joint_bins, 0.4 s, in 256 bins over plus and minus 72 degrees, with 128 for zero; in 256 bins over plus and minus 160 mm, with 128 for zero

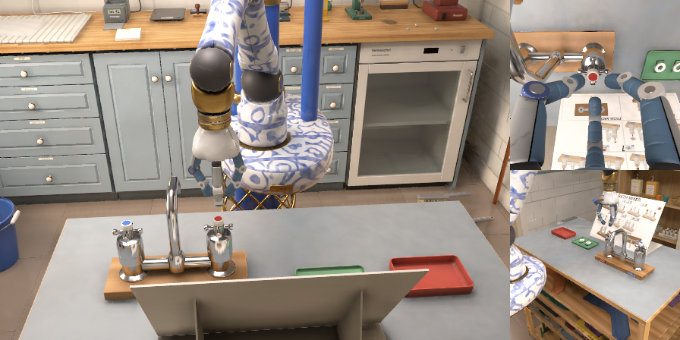R joints 21 25 9 87 -4 69 -71, 533 -121 1047, 0 0 -100, 50 86 0, 29, tips 0 -23 147, 19 11 147, -19 11 147. Torso joints 531. Base. Camera 1412 -102 1616, -86 5 -51, 6 100 -1

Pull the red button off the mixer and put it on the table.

127 133 128 127 127 124 129 52 128 128 128 128 128 128 128 128 128 128 128 128 128
